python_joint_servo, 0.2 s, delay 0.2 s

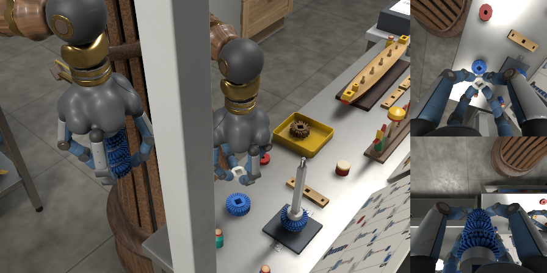R joints 72 53 -100 116 53 -98 -22, 547 -299 282, 0 0 -100, 38 92 0, 50, tips 0 -33 177, 33 1 176, 0 37 177, -37 0 177. L joints -89 40 95 90 -40 -86 -95, 544 -38 127, 0 0 -100, -1 100 0, 29, tips 0 26 177, 24 1 177, 0 -22 177, -23 0 177. Torso joints 653. Base. Camera 1134 -376 832, -68 30 -66, 43 90 -3
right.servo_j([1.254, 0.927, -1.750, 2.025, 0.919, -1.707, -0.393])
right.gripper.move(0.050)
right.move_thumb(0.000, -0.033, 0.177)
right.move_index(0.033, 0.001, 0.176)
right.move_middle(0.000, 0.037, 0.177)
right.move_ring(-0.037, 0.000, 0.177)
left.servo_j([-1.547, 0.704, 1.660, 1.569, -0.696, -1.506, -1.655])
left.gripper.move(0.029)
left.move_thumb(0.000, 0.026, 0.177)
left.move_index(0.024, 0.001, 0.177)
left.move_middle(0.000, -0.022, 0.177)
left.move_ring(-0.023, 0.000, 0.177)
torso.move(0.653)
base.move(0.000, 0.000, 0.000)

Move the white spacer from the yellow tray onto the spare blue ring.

right.servo_j([1.254, 0.927, -1.748, 2.026, 0.920, -1.708, -0.392])
right.gripper.move(0.036)
right.move_thumb(-0.001, -0.012, 0.166)
right.move_index(0.001, 0.005, 0.158)
right.move_middle(-0.005, -0.006, 0.150)
right.move_ring(0.007, 0.007, 0.149)
left.servo_j([-1.534, 0.690, 1.661, 1.524, -0.686, -1.471, -1.632])
left.gripper.move(0.014)
left.move_thumb(0.000, 0.017, 0.173)
left.move_index(0.010, 0.003, 0.170)
left.move_middle(0.000, -0.014, 0.173)
left.move_ring(-0.009, 0.003, 0.170)
